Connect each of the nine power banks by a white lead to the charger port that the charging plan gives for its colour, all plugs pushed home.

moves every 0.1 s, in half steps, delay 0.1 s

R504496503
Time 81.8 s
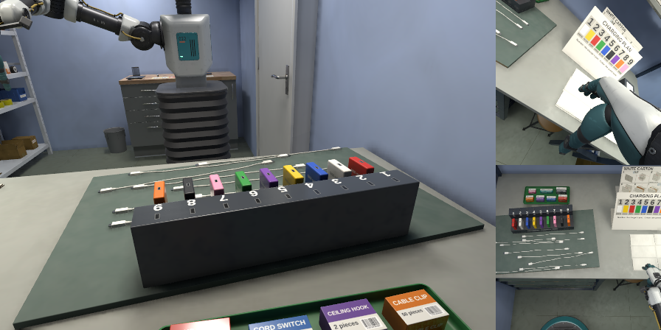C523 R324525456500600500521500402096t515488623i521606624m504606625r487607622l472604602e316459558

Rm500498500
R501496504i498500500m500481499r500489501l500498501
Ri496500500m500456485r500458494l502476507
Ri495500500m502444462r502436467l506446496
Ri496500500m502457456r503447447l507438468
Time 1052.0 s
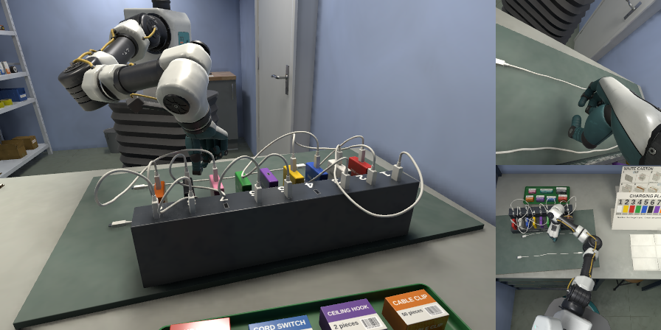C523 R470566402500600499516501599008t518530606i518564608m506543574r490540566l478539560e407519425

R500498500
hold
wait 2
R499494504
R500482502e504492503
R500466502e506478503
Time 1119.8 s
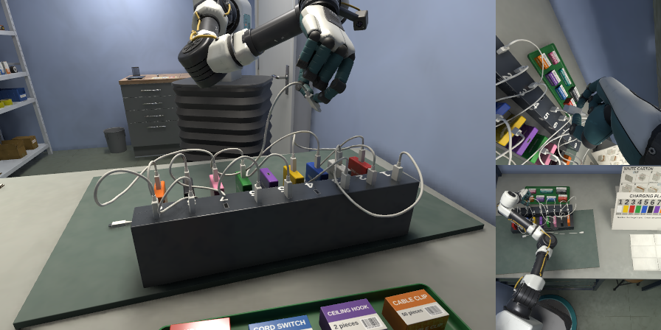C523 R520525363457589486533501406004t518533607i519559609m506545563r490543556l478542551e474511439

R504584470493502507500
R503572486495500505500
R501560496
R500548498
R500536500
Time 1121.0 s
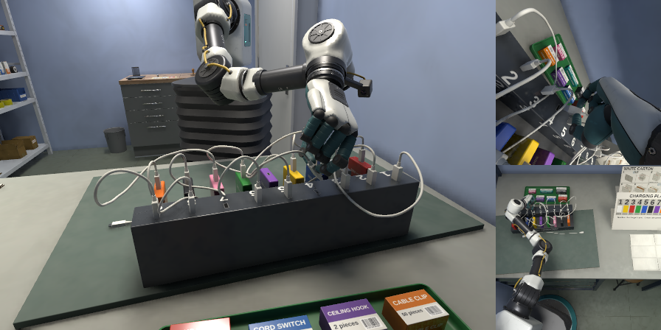C523 R520546357454587483532499405004t518533607i519559609m506545563r490543556l478542551e479521444

hold
hold
hold
R500496502497500507500
R502496502495500515500
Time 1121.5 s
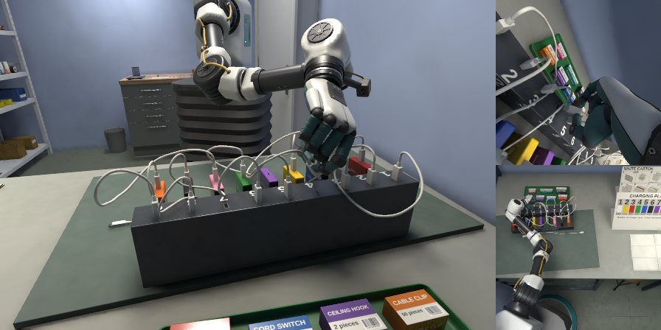C523 R520546357453586482532498405004t518533607i519559609m506545563r490543556l478542551e478521444

R506498503492502523500
R506498503489502526500
R507500503488502532500
R507500503487502534500
R507500503487502536500
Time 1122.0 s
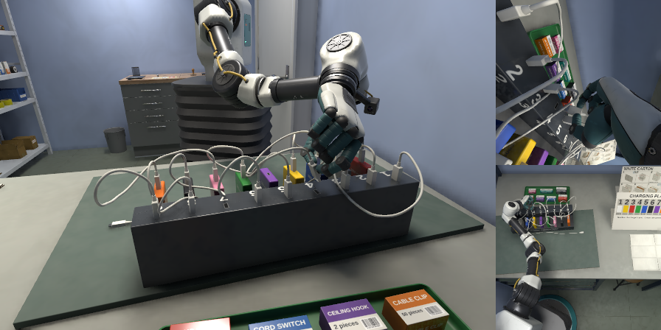C523 R521546357433571477531498405004t518533607i519559609m506545563r490543556l478542551e492524449

R507500503487502536500
R505506505490500531500
R505510505491500525500
R501510504494500519500t503524485i505477482
R503508505495500513500
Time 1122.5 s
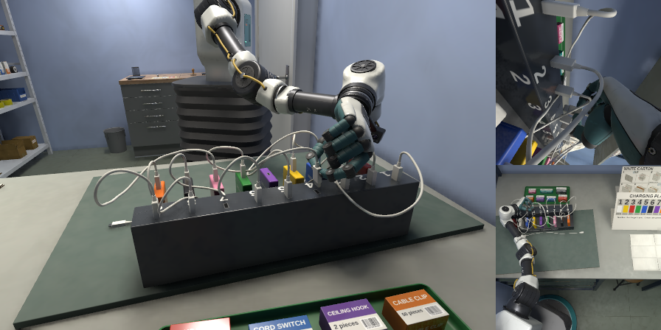C523 R522548357418550473531499405004t518533607i519559609m506545563r490543556l478542551e503524454

hold
hold
hold
hold
hold
R499496504506500501500
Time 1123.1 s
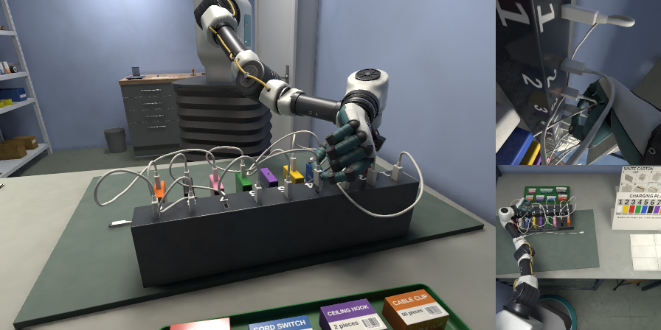C523 R522549357416548473531499405004t519533608i518559609m506545563r490543556l478542551e504524454

R499496504512498502500
R499496504510498502500
hold
hold
R495494505502502500500t501524483
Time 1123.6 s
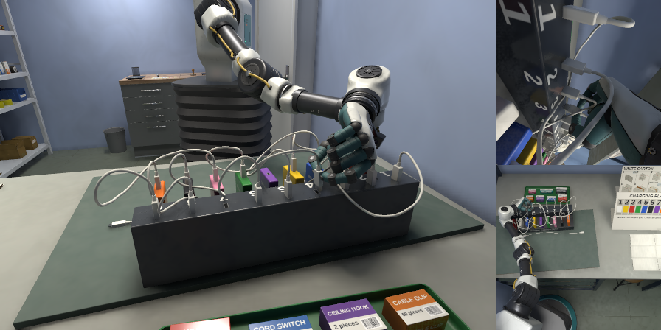C523 R523549357416548475531505405004t519533608i518559609m506545563r490543556l478542551e505523454

R495494505504502503500
hold
hold
R499498504
R500498502
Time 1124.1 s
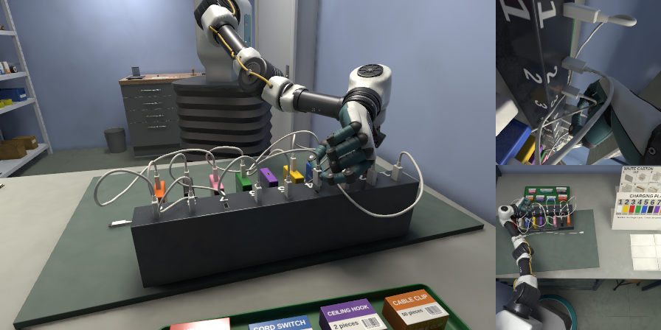C523 R522549357415547476530507405004t519533607i518559609m506545563r490543556l478542551e506522454

R500500502
hold
R499498504t502525483
R499498504
hold
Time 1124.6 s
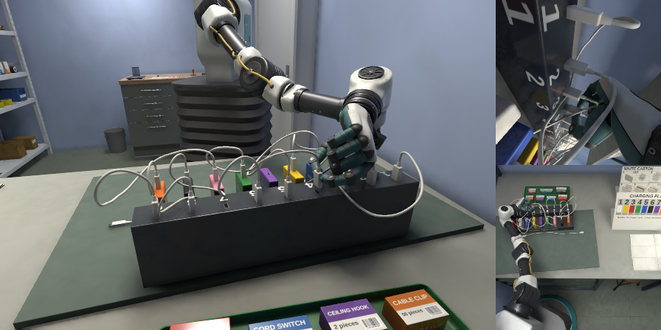C523 R523550357415547476530507405004t519533607i518559609m506545563r490543556l478542551e506521454

R497498504
R497498504
hold
hold
hold
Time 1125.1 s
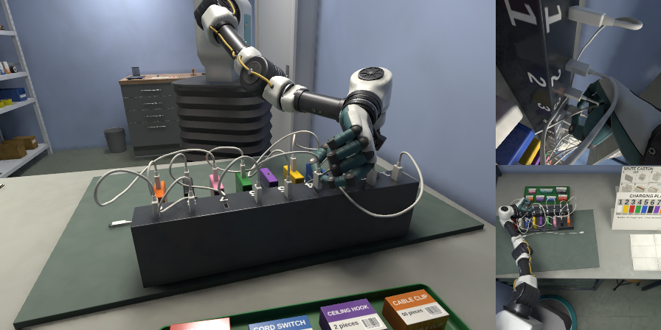C523 R522550357415547476530506405004t519533607i518559609m506545563r490543556l478542551e506521454

hold
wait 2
R497498504498500500500
R497500504496500499500
hold
R499500506496500499500
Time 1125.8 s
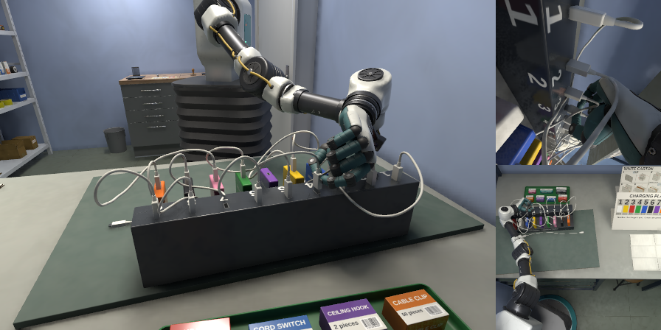C523 R522550357415547475530505405004t519533607i518559609m506545563r490543556l478542551e506522454

hold
hold
R497500504
hold
hold
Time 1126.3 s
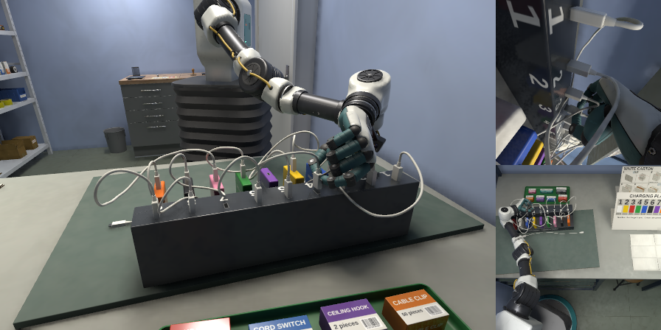C523 R522550357416547475530504405004t518533607i518559609m506545563r490543556l478542551e506522454

hold
hold
hold
R497502504500502500500
R497504504500504500500
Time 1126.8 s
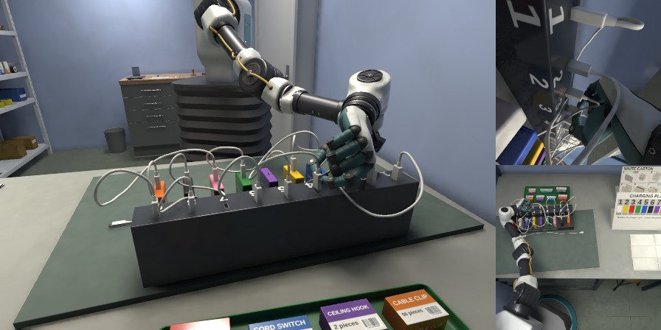C523 R522550357416548475530504405004t518533607i518559609m506545563r490543556l478542551e506522454

R499504504500506500500
R499504504500506500500
hold
hold
R497506506
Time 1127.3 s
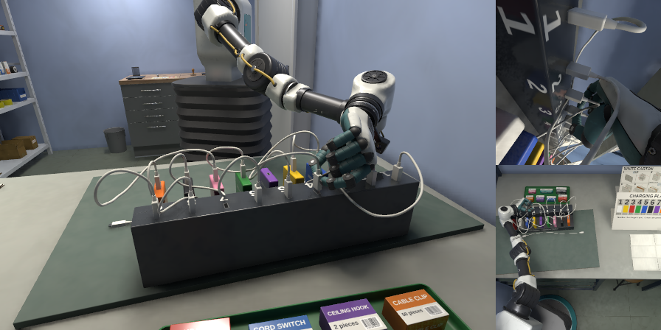C523 R523551357415548478527503404004t518533607i518559609m506545563r490543556l478542551e509520454

hold
hold
hold
hold
hold
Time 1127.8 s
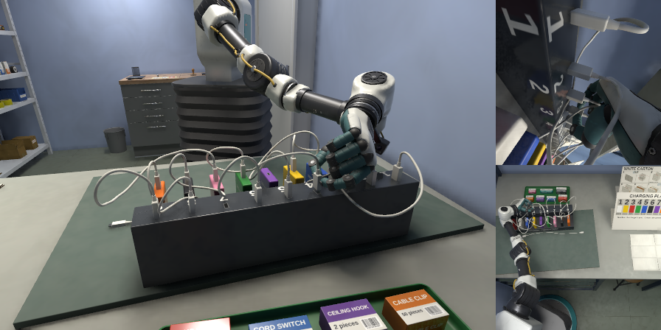C523 R523551357415548478527503404004t517533607i518559609m506545563r490543556l478542551e509520454

hold
hold
hold
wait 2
R497504504
hold
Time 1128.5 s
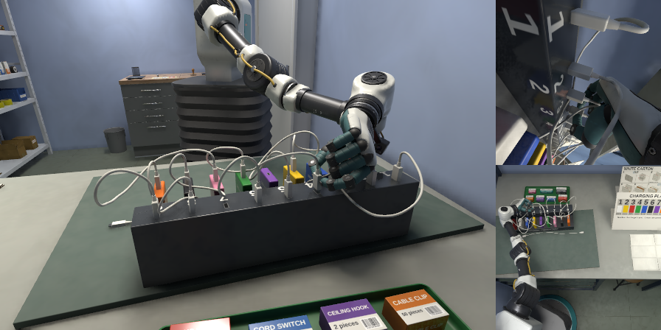C523 R523551357415548478527503404004t516533607i518559609m506545563r490543556l478542551e509520454

R499504506
hold
R497506506
hold
hold
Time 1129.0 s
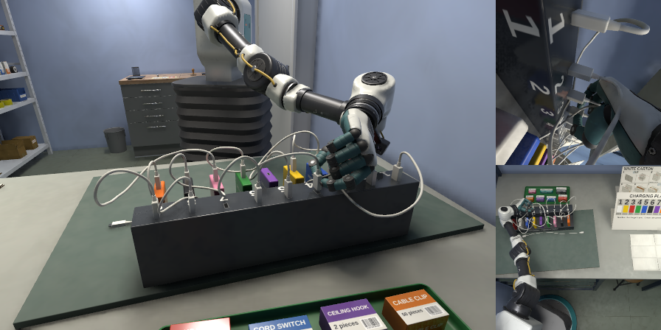C523 R523551357415548478527503404004t516533607i518560609m506545563r490543556l478542551e509520454

hold
hold
hold
hold
hold
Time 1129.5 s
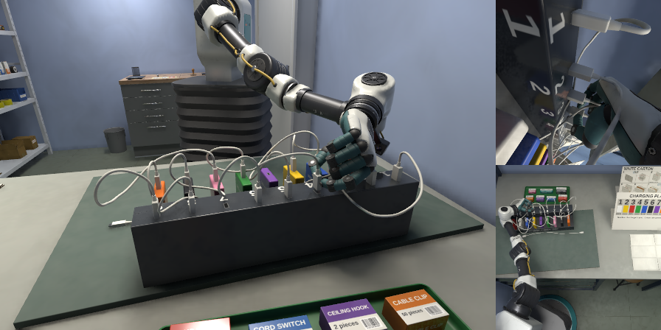C523 R523551357415548478527503404004t515533607i518560609m506545563r490543556l478542551e509520454

hold
hold
hold
hold
hold
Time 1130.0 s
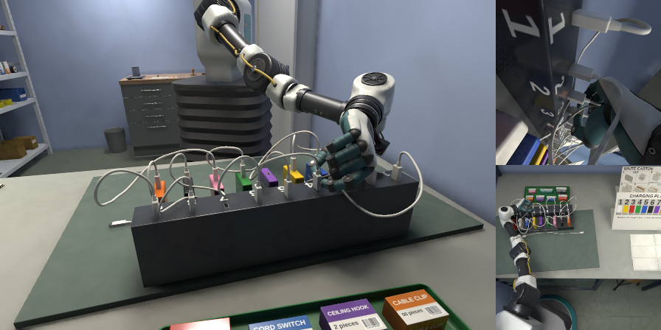C523 R523552357415548478527503404004t515533607i518560609m506545563r490543556l478542551e509520454

hold
hold
hold
hold
hold
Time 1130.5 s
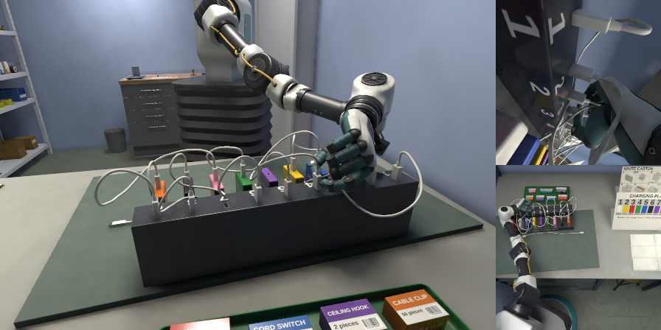C523 R523552357415548478527503404004t515533607i518560609m506545563r490543556l478542551e509520454

hold
R497502506500494500500
R497504506500490500500
R495504505498488500500
R495504505498490502500
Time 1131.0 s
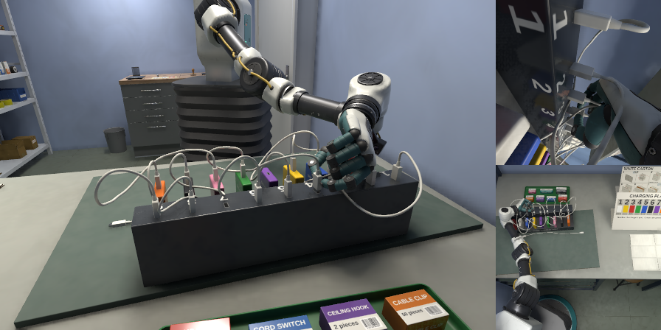C523 R523552357417548473532502405004t514534607i518560609m506545563r490543556l478542551e505523454

R497504506
hold
hold
R499506506
hold
hold
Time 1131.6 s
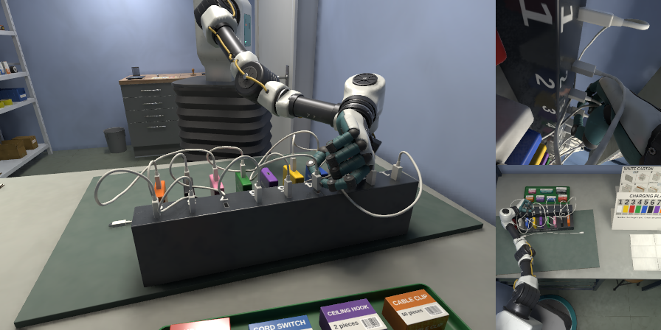C523 R523552357417548471534502406004t515534607i518560609m506545563r490543556l478542551e503525455

hold
R497506506500502500500
R497506504500508500500
R499506504502516500500
R500506502502520500500
R499504504500518502500
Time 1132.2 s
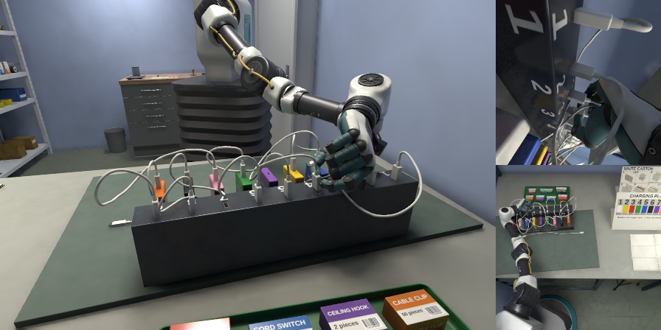C523 R522552357415548479525502403004t514534607i518559609m506545563r490543556l478542551e510518454

R499504506500510502500
R499504506
hold
hold
hold
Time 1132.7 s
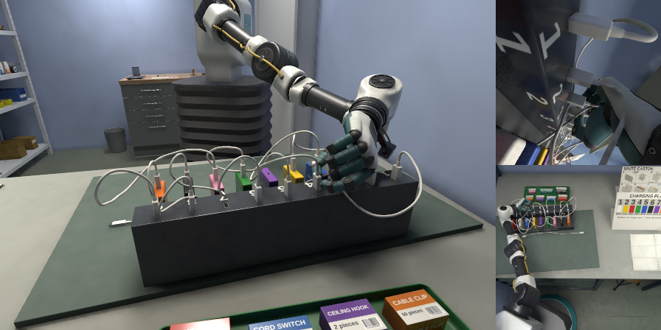C523 R523552357414548482521502402003t514534607i518560609m506545563r490543556l478542551e514513454

R499504508497498504500
R498502510493496507500
R500502510490494508500
R500502510490492510500
R500502510492494509500
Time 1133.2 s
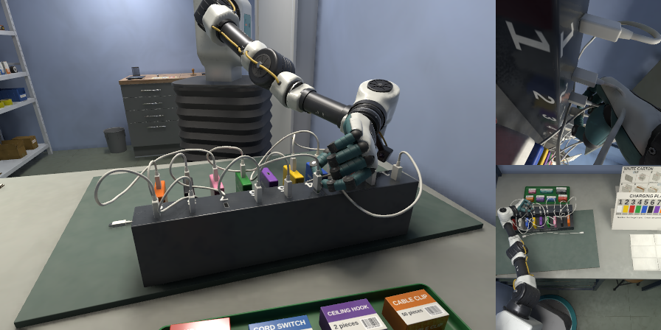C523 R523552357412542477524497403004t514534607i518559609m506545563r490543556l478542551e512518455

R499500508
hold
hold
hold
R497502506
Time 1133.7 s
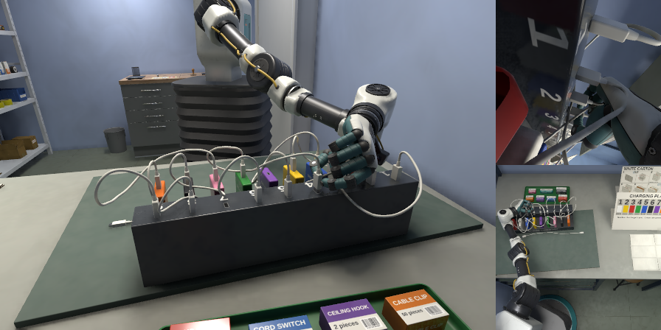C523 R523551358412540475526496403004t515534607i518559609m506545563r490543556l478542551e511520455

R497504506498498500500
R497506506498496498500
R497508506498494498500
hold
R497508506500498500500
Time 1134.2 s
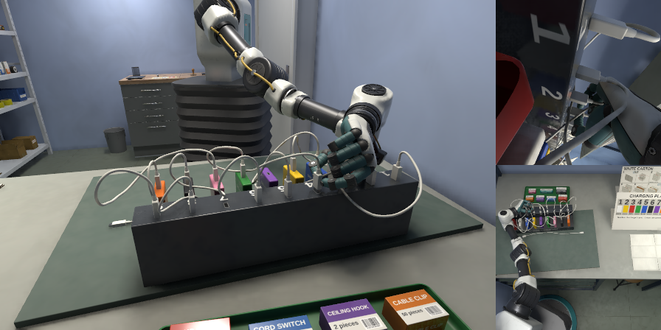C523 R523552358413541471529494404004t514534607i518560609m506545563r490543556l478542551e508523456

hold
R497510506
hold
hold
hold
hold
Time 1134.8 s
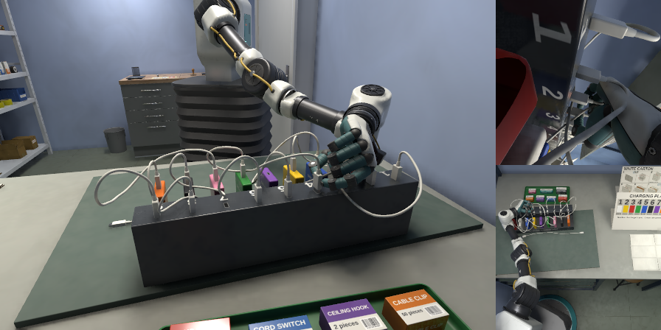C523 R523552357414541471529493404003t514534607i518560609m506545563r490543556l478542551e508523456

hold
R497506506500500500500
R497506507498500500500
R497506507496502499500
R497504506496504497500
R495504505499504496500
R495504505501502494500
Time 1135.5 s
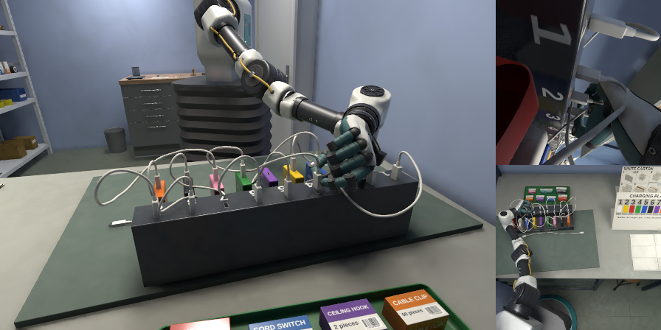C523 R523552358414542471527490404003t514534607i518560609m506545563r490543556l478542551e507523456

R495504505499502494500
R497506506496502497500
R497506507495502503500
R499506508497500507500
R501504506498498510500
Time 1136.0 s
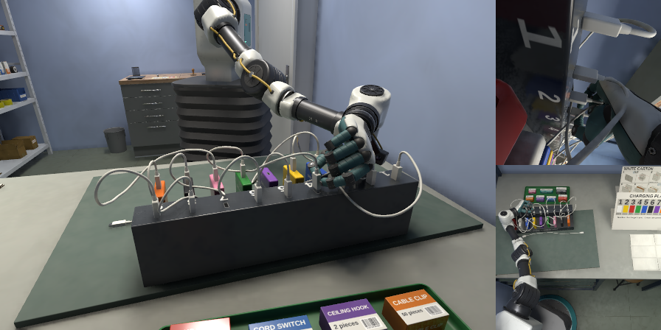C523 R523552358414543471526487404004t514534607i518560609m506545563r490543556l478542551e507523456

R499506504502496511500
R499506504506496509500
R497506504507496505500
R497508504506494499500
R495508503505494495500
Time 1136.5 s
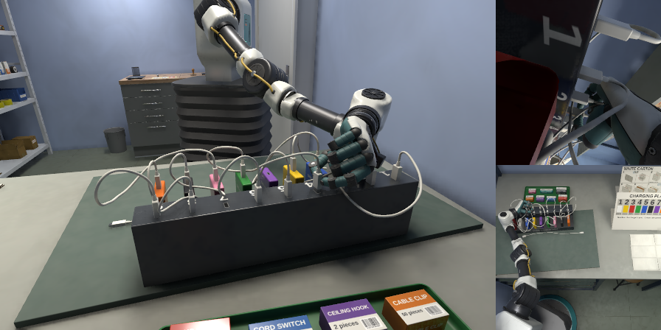C523 R523551358413538470529491405004t515534607i518560609m506545563r490543556l478542551e507524456

R495508505503494493500
R495506505501496494500
R497506506500500498500
R497506506500504502500
R497504506500506502500
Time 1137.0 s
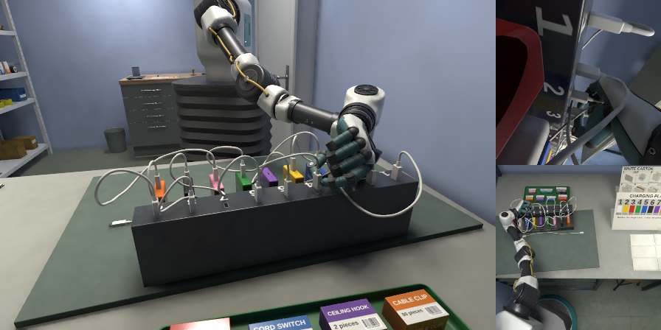C523 R523552358415542467531490406003t514534607i518560609m506545563r490543556l478542551e504526456

hold
hold
R497502506
hold
hold
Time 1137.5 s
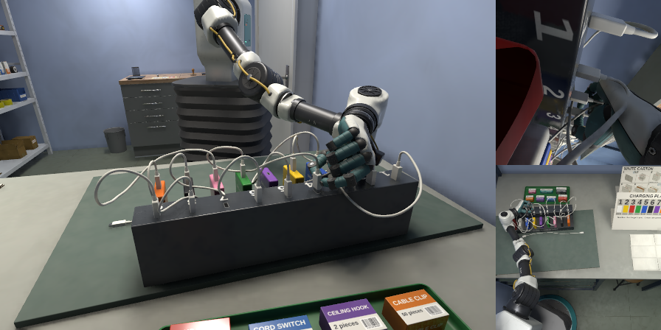C523 R523552358414541469530490405004t514534607i518560609m506545563r490543556l478542551e505525456

hold
R497502504504502503500
R498502502
R500502502504500501500
hold
R498502502502502500500
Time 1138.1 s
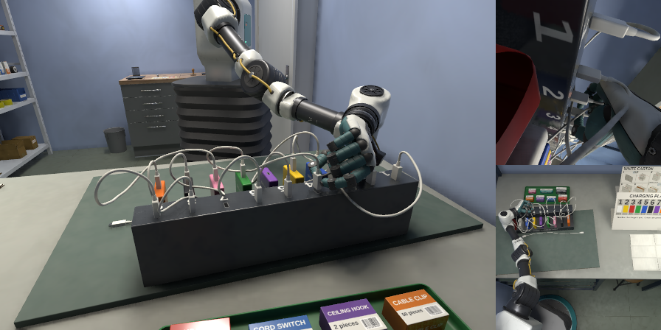C523 R523552357414541470529492405004t514534607i518560609m506545563r490543556l478542551e507524456

R498500502502504500500
hold
R497500504
hold
hold
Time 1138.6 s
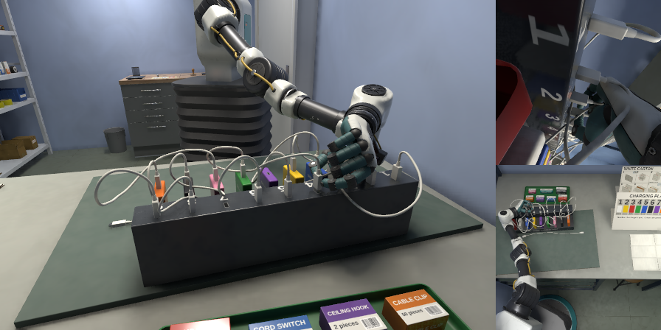C523 R523552357413541472528493404003t514534607i518560609m506545563r490543556l478542551e508522456

R497502504
R497502504498498500500
R497502506498496500500
R497504506498496500500
R497504504500496500500
R497504504500494500500
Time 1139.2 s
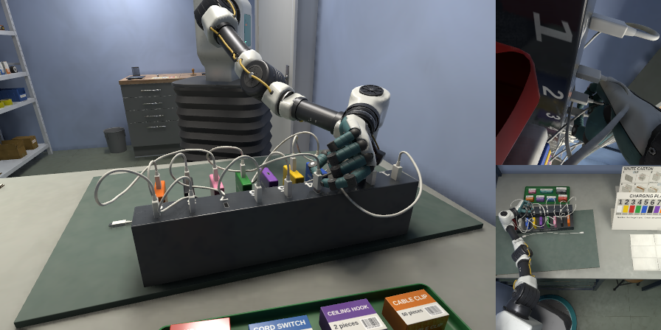C523 R523552357414541469530492405003t514534607i518560609m506545563r490543556l478542551e506524456

hold
R497506504502494500500
R497506504
hold
hold
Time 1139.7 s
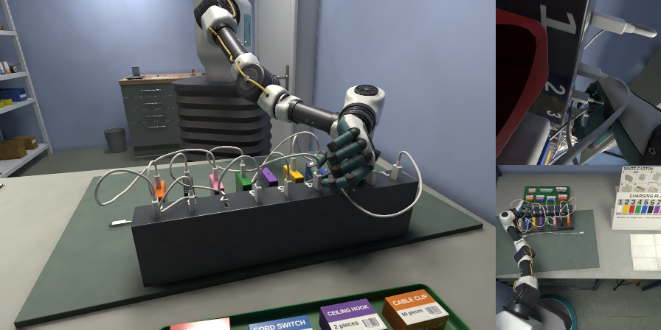C523 R523552357415541466534492406003t514534607i518560609m506545563r490543556l478542551e503527456

hold
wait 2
R497498504500500500500
Ri506476483
Rt505518489i504482488m500499502r500499502l500499501
Rt504506497i501495495m500499506r500496504l501498506
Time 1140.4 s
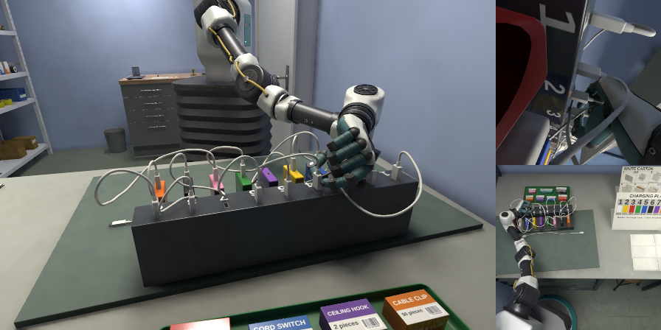C523 R523552357415541466534492406003t514534607i518560609m506545563r490543556l478542551e503527456

Rt504496499i500505498m500497509r500498508l501498505
Rt503494500i499506498m500499508r500499507l500499504
Rt502493501i499507500m500500505r500500505
Rt500496501i499503501m500501503l500500502
Rt500499500r500500502
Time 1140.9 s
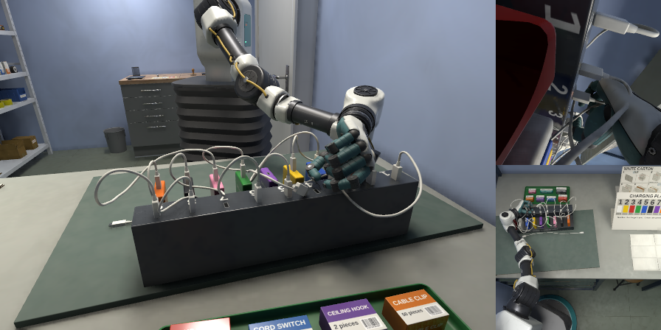C523 R523552357415541466534492406011t517528607i517566607m506543573r490540565l478540556e503527456

Ri500499500
Rl500500502
Rt500501500
hold
hold
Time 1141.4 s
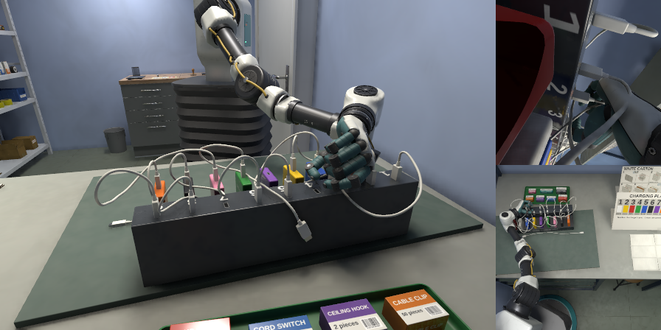C523 R523552357415541466534492406011t517528607i517566608m506543574r490540566l478539559e503527456

hold
hold
R494482501506500499500
R492470500515502497500
R490466498517502495500
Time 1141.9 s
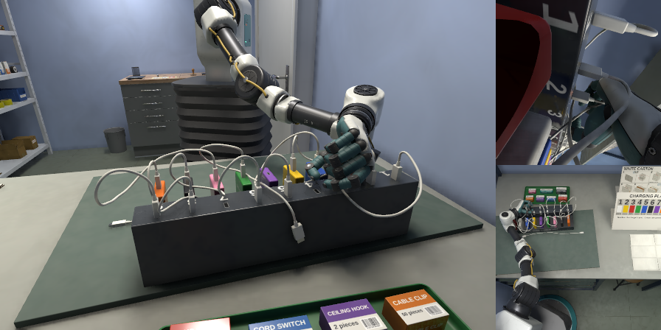C523 R522551357415543468533495406011t517528607i517566608m506543574r490540566l478539559e502526455

R490474498517502495500
R492484499511502496500
R496490501
hold
hold
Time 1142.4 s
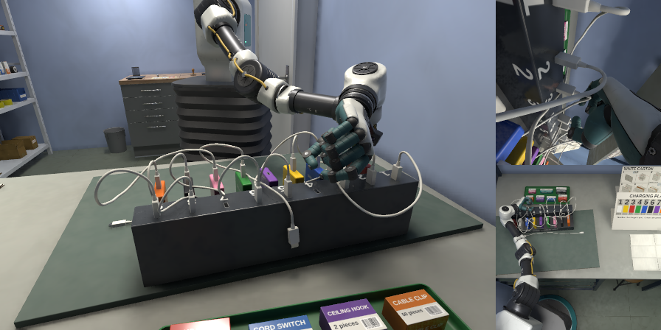C523 R521547356416548473532503405011t517528607i517566608m506543574r490540566l478539559e502524453

hold
R503474505t500498500i500502500
R509452506
R513426508
R512412512498500502500
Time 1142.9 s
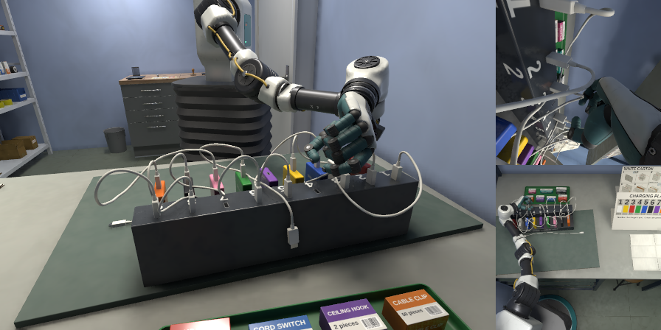C523 R523541357417548473532503405013t517527607i517567608m506543574r490540566l478539559e504522452

R510400520
R506398534496502499500
R498406555490502498500
R490420575486502497500
R483446592482498497500
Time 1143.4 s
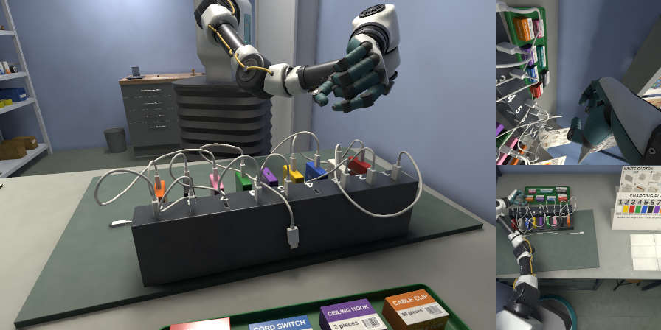C523 R524519365417547471532498405014t517527607i517568608m506543574r490540566l478539559e501522452

R480468604481496494500
R481492610483494495500
R485506615483492493500
R493518615484488489500
R504524607487486481500
